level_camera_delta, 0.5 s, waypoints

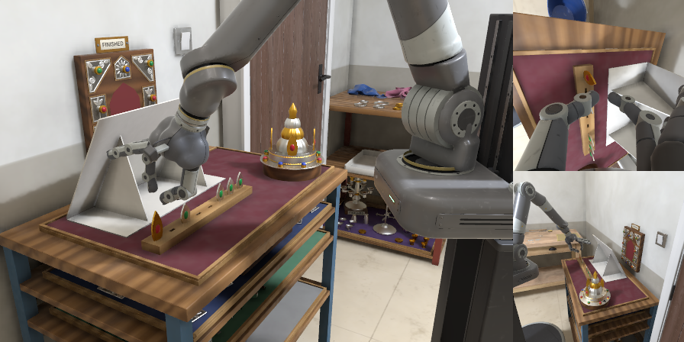R -191 347 845, -39 88 26, -75 -47 47, 14, tips 0 -11 175, 30 126 155, 0 27 178, -30 127 155. Base. Camera 486, 0 34 94, 100 0 0

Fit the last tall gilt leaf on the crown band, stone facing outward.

R495522490499493500499t500500500i500499500m500500501r500500500 B500500500
